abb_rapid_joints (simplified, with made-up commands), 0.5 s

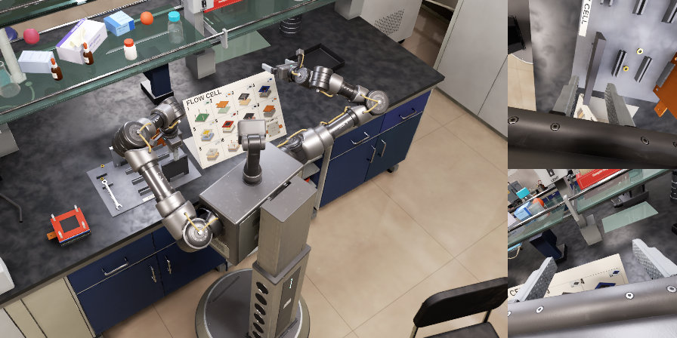R joints 61 113 -19 139 -62 -16 -28, 404 -541 367, 93 -22 -29, -28 -94 -18, 110. L joints 124 0 -108 93 -67 33 81, 483 -7 161, -1 -3 -100, 97 -25 0, 38. Torso joints 649. Base. Camera -672 852 1710, 42 -50 -76, -74 -67 3
T_ROB_R: MoveAbsJ [61.0,113.0,-19.4,139.4,-61.6,-16.0,-28.2], v10, fine, tool0;
T_ROB_R: g_MoveTo 110.0;
T_ROB_L: MoveAbsJ [123.7,-0.3,-108.1,93.3,-67.4,33.0,81.1], v10, fine, tool0;
T_ROB_L: g_MoveTo 38.2;
Set_torso [648.9];
Set_base [0.0,0.0,0.0];

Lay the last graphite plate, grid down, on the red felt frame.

T_ROB_R: MoveAbsJ [60.9,113.0,-19.2,139.4,-61.6,-16.0,-28.1], v10, fine, tool0;
T_ROB_L: MoveAbsJ [119.1,-0.7,-109.1,94.9,-66.0,27.8,83.3], v100, fine, tool0;
